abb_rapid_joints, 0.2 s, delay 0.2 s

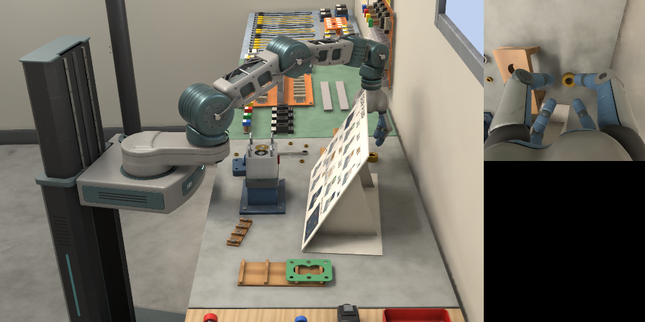R joints -9 -36 63 44 2 75 77, 600 399 878, -1 -2 -100, 84 -54 0, 54, tips 0 -37 158, 36 0 158, 0 37 157, -36 0 157. Torso joints 585. Base. Camera 767 -1436 1713, -27 86 -44, 96 27 -5
MoveAbsJ [-9.1,-36.1,62.6,43.7,1.8,74.7,76.5], vmax, fine, tool0;
g_MoveTo 54.3;
Set_thumb [0.0,-36.7,157.6];
Set_index [36.4,0.0,157.6];
Set_middle [0.0,36.6,157.4];
Set_ring [-36.2,0.0,157.2];
Set_torso [584.6];
Set_base [0.0,0.0,0.0];

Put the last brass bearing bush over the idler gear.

MoveAbsJ [-9.7,-33.7,65.9,42.2,-0.4,72.2,78.1], vmax, fine, tool0;
g_MoveTo 54.4;
Set_thumb [0.0,-36.9,157.6];
Set_index [36.4,0.0,157.5];
Set_middle [0.0,36.7,157.4];
Set_ring [-36.3,0.0,157.1];
